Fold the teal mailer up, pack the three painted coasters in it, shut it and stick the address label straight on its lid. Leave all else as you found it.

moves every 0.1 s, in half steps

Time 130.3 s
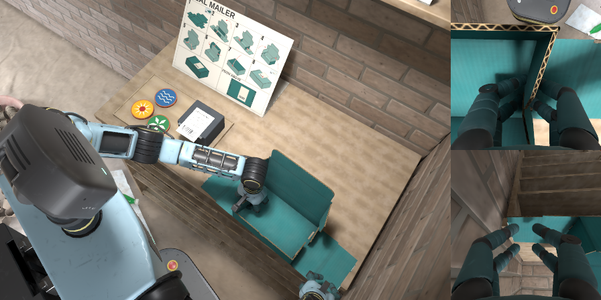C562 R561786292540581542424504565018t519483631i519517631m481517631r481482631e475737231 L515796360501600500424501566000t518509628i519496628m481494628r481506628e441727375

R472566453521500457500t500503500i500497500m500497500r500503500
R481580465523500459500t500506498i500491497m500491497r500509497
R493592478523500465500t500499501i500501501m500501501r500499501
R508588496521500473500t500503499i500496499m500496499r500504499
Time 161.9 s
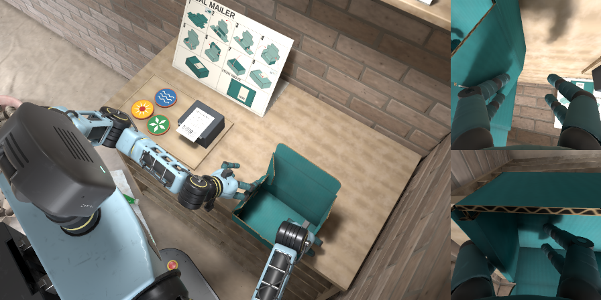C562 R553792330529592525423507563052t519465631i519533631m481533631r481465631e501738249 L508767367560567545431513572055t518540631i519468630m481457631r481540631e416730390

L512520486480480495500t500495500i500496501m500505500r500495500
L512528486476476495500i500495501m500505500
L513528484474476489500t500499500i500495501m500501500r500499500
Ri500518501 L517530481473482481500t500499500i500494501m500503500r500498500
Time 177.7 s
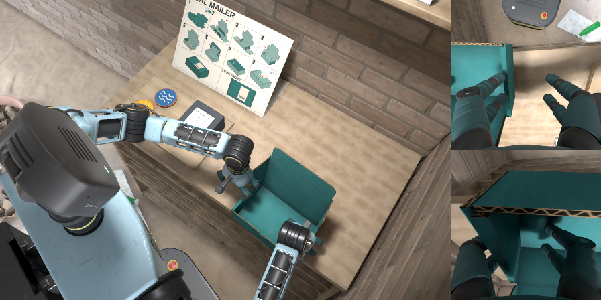C562 R553793330528593525423506563054t519465631i519535631m481533631r481466631e501738249 L504776366501600500424500565060t519538631i519462632m481461631r481538631e431724390

Ri500501501
Ri500500501
R498496500t500502499i500497500m500496499r500503499 L492488498506500496500t500497500i500503500m500503500r500496500
R498488500t500509498i500487498m500486498r500513498 L482468493518500485500t500494499i500509499m500509499r500490499
R500484498t500515497i500478495m500478495r500522495 L470450491529500475500t500498500i500503500m500503500r500497500
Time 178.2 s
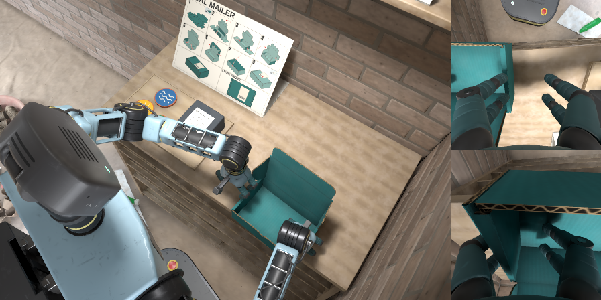C562 R553792330528593525423506563042t519471630i519529631m481527630r481472630e501738249 L503773366505600506424500565052t519534631i519466631m481466631r481533631e430724391

R500482496t500521495i500469490m500470490r500531490 L462438493535500469500i500499500m500500499r500501500
R500486496502500500500i500478493m500478493r500523493 L448440516531500473500t500503500m500496500r500505500
R502490496504502500500t500495503i500509504m500511504r500490504 L436450550523498481500r500504500
R504494496504502500500t500491504i500514506m500515506r500488505 L427466586512498492500t500504500i500496500m500496500r500504500
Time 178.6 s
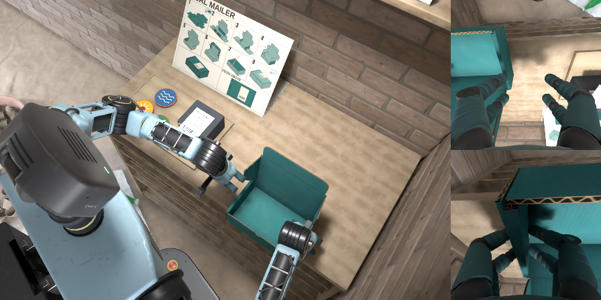C562 R553790329529592526423506564016t519482629i519514628m481514628r481485628e501737248 L494764370520596522424501565056t519536631i519464631m481464631r481536631e421724396

R504496494506502500500t500491504i500516506m500516506r500486505 L421480611500498500500r500503500
R504498494t500501500i500500501m500500501r500500501 L422490623494498506500t500504500i500496500m500496500r500504500
R504498494506500502500t500508498i500487497m500487497r500512497 L422492627492496508500t500503500i500497500
R504498494t500505500i500494500m500494500r500506500 L422496627490496510500t500504500i500496500m500496500r500505500
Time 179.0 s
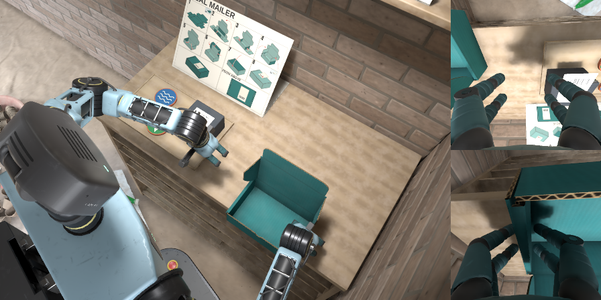C562 R554789329528591529423503564018t519482630i519516630m481517630r481483630e501737246 L482762390517597519423501564064t519541631i519460631m481460631r481540631e403716406

R504498494506502502500t500499501i500499500m500499500r500501500 L422496627490496508500
R504498492t500503499i500494498m500493498r500506498 L422498625490496508500t500504500i500495500m500496500r500505500
R506498492506502500500t500512496i500482493m500481492r500518493 L422498625490498508500r500503500
R506496492t500515494i500479491m500478490r500521491 L424498624490498508500t500504500i500495500m500495500r500504500
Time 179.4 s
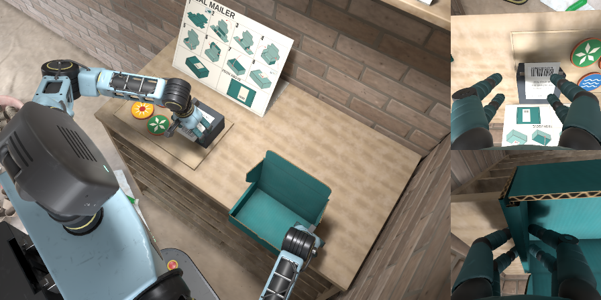C562 R555789328528591531424501565005t519487629i519509628m481510629r481489629e501737245 L469762411512598513422501563073t519545631i519456631m481456631r481544631e388705411

R506498492504502502500t500516493i500478488m500476487r500523488 L424498624490498508500i500497500
R504498494504502502500i500479488m500476486r500523487 L424502624492496508500t500504500i500496500m500495500r500504500
R504498494506502502500 L424508624492496508500m500497500
R502498502 L428520618492496508500t500503500i500496500m500497500r500504500
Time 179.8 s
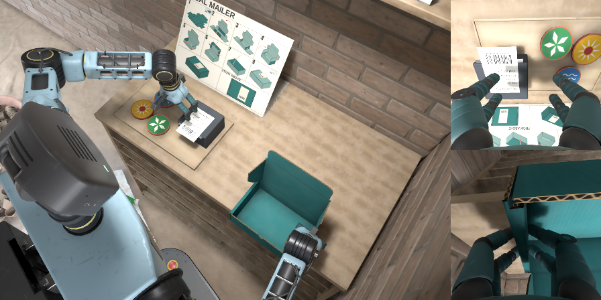C562 R556789327528590533425499566004t519488628i519508628m481510629r481490628e501737244 L457763433507599508421501561080t519549631i519452631m481452631r481548631e379696412

R501498516504498500500r500523487 L433534608492498508500
R495498534 L439548596492498506500t500503500i500497500m500497500r500503500
R492498550502496500500 L443558590494498506500t500502500
R490496558500496500500 L447562586494498506500t500503500i500497500m500497500r500503500
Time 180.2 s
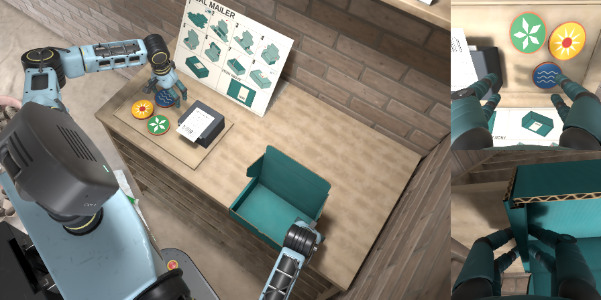C562 R556789333527590535424498564004t519488628i519508628m481510629r481490628e502737247 L447771450504600502420501560086t519551631i519449631m481449631r481550631e380696412

R490496562500496500500 L447564584496498506500
R488496562500494500500 L454556569496498506500m500498500
R490496562 L467540547
R488496562502494500500 L483522525r500501500
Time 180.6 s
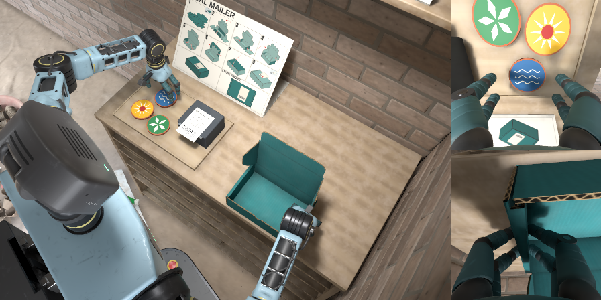C562 R554788344526590535422499562004t519488628i519508628m481510629r481490628e503737256 L440780461501600499420501559089t519553631i519447631m481448631r481552631e385701412

R490496560
R488496558502496500500
R490496558502496500500 L500500496
R490496548502496500500
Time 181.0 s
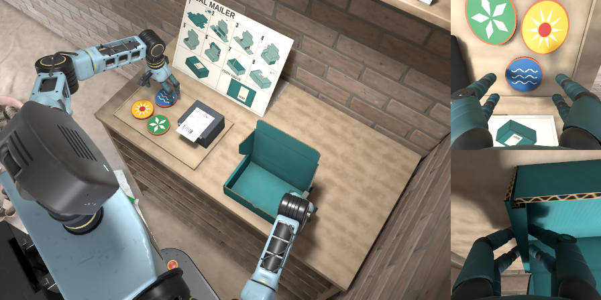C562 R552788355525590536420498560004t519488628i519508628m481510629r481490628e504737265 L439781462500600500420500559089t519553631i519447631m481448631r481553631e386701412

R495498530
hold
hold
hold
hold
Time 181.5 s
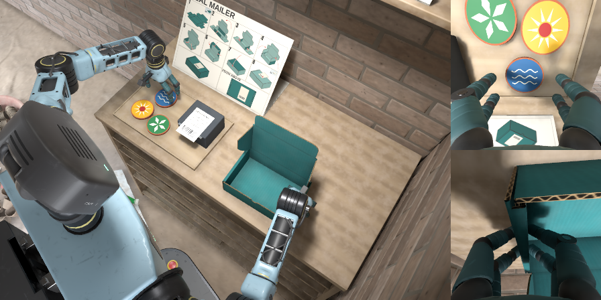C562 R552788357525590536420498560004t519488628i519508628m481510629r481490628e505736268 L439781462500600500420500559089t519553631i519447631m481448631r481553631e386701412

hold
R498498496
R498496494
L500496496
hold
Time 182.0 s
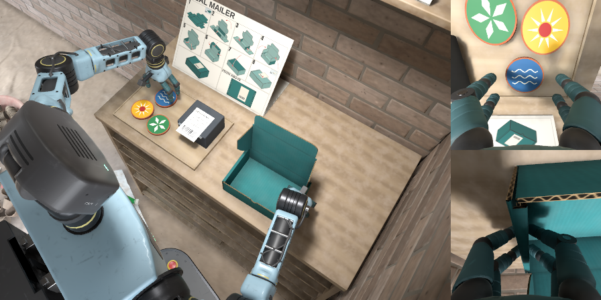C562 R552788357525590537420498560004t519488628i519508628m481510629r481490628e505736268 L439781462500600500420500559089t519553631i519447631m481448631r481553631e386701412

hold
hold
Rt500512495i500481489m500478487r500522488 L504526496
Rt500511496i500483491m500480489r500520490 L506550496
Rt500510496i500484492m500481490r500518490 L506564496
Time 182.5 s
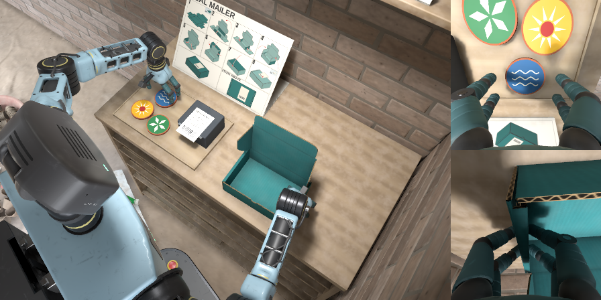C562 R552788357525590536420498560004t519488628i519508628m481510629r481490628e505736268 L440784462500600500419500559089t519553631i519447631m481448631r481553631e387703411

Rt500507497i500489494m500486493r500514493 L504558496t500499500i500501500m500501500r500499500
Rt500502499i500496498m500495498r500505498 L500542496t500495501i500506501m500507501r500493501
Rt500501500i500499500m500499500r500501500 L498528496t500499500i500500499m500501500r500499500
Rt500501500i500499500m500499500 L498514496i500500499
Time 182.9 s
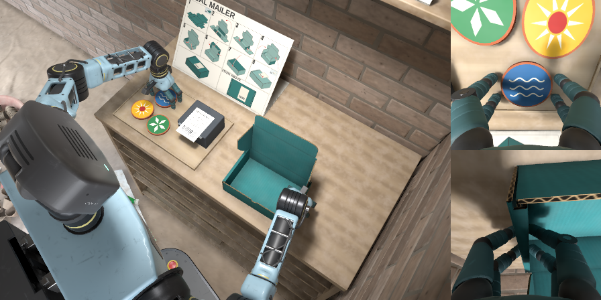C562 R552788357525590536420498560006t519487629i519509628m481511629r481489629e505736268 L440793461500600500420500559084t519550631i519450632m481451632r481550632e391707410

Li500498500
Ri500498499m500498499r500502499
Rt500499499i500500499m500500499r500499499 Lt500499500i500501500m500501500r500500499
Lt500495501i500509501m500507501r500493501
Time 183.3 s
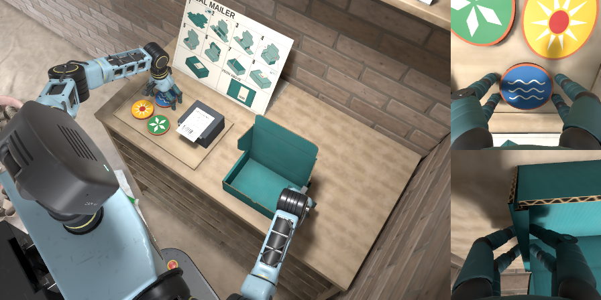C562 R552788357525590537420498560008t519486629i519510629m481512630r481488629e505736268 L440794461500600500420500559086t519551631i519449631m481449631r481551631e391708410

Rt500498499i500500499 Lt500497500i500503500m500502500r500497500
Ri500500499m500500499 Lt500494501i500507501m500508501r500491501
Rm500500499 Lt500488500i500515500m500517500r500483500
Rt500501500 Lt500482499i500525498m500526498r500474498
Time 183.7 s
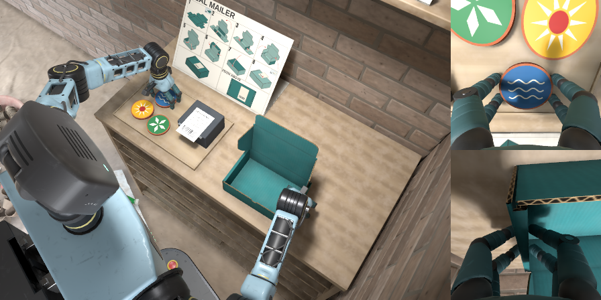C562 R552788357525590537420498560010t519485628i519511628m481512629r481487629e505736268 L440793461500600500420500559073t519545632i519456632m481456632r481544632e391708410

R500496498t500499500i500503500m500503500r500498500
R500484498r500497500 Lt500486499m500523497
R500472498t500495501i500508501m500507501r500493501e500500504 Li500523498
R502468492494498502500t500493502i500509502m500508502r500492502e504498508
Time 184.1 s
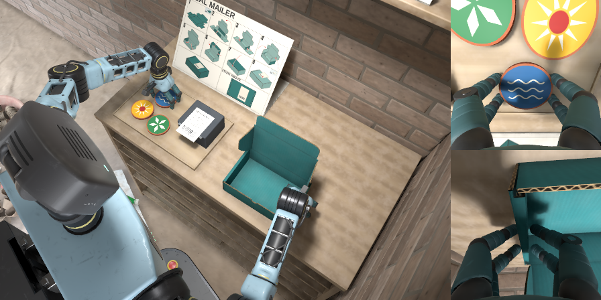C562 R552785357525590537420498560017t519482629i519515628m481517629r481483629e505736268 L440793461500600500420500559071t519543631i519456632m481457632r481543632e391708410

R502470488490498506500t500491503i500511503m500510502r500490502 Le504496504
R503472484486498508500t500492502i500510502m500509502r500491502
R503474484484498509500t500493501i500509501m500508501r500492501
R505474484482496509500t500494500i500507500m500507500r500493500 L500500498500500502500
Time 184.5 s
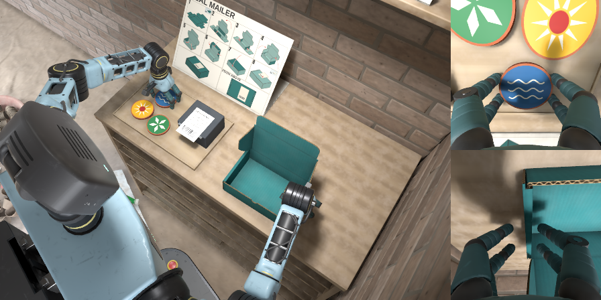C562 R552781355520593530419499559037t519473631i519526631m481527631r481473631e506735269 L440793461500600500420500559071t519543631i519456632m481457632r481543632e391707410

R505474484482496511500t500495500i500506500m500506500r500494500
R505476482482498513500t500495500i500506500m500506500r500495500
R507478482480498513500t500494500i500506500m500506500r500494500
R513482480475498517500t500495500i500506500m500505500r500495500
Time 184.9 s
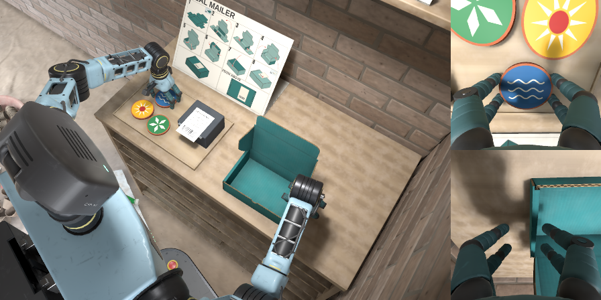C562 R553777352513597520418500557050t519466631i519533631m481533631r481467631e510732272 L440793461500600500420500559071t519543631i519456632m481457632r481543632e392707410

R519484479469498519500t500495500i500506500m500506500r500494500
R521488481469500521500
R519488481471500519500
R514492488480500513500t500499500
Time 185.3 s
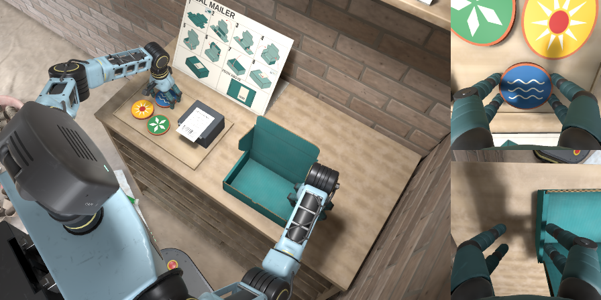C562 R556775349502600503418500557059t519463631i519537631m481538631r481463631e516726280 L440793461500600500420500559071t519544631i519456632m481457632r481543632e392707410

hold
R502498496496500502500
hold
hold
hold
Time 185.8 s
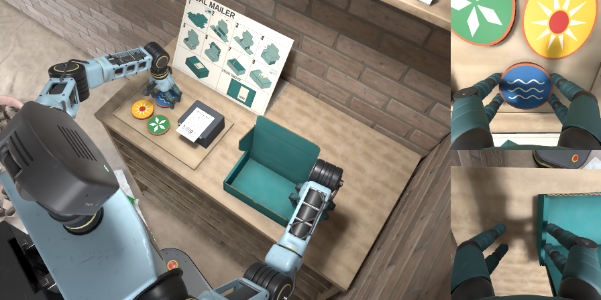C562 R557775348500600500418500557059t519462631i519538631m481538631r481462631e517724282 L440793461500600500420500559071t519544631i519456632m481457632r481543632e392707410

R502512502500498500500 L500464498
R506526506 L502426496
R506530506500498500500 L510390488
R502528502 L517372477
